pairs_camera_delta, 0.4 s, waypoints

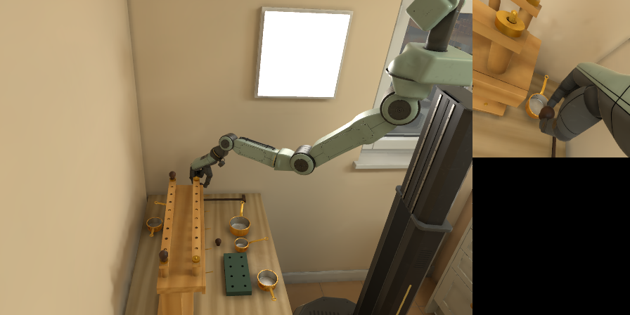R -168 124 1619, -5 86 50, -99 -12 12, 12, tips 20 34 148, 21 77 150, 8 53 81, -13 50 72. Base. Camera 1147, 5 -86 -51

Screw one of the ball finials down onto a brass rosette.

position x=+0 y=-7 z=-4 rotation rx=+0.0 ry=+0.0 rz=-0.1 grip=-12 thumb thumb_x=+1 thumb_y=+9 thumb_z=-2 index index_x=+1 index_y=-9 index_z=-2 middle middle_x=+0 middle_y=+1 middle_z=-5 ring ring_x=+0 ring_y=+1 ring_z=-3 | base forward=+0 left=+0 turn_left=+0.0
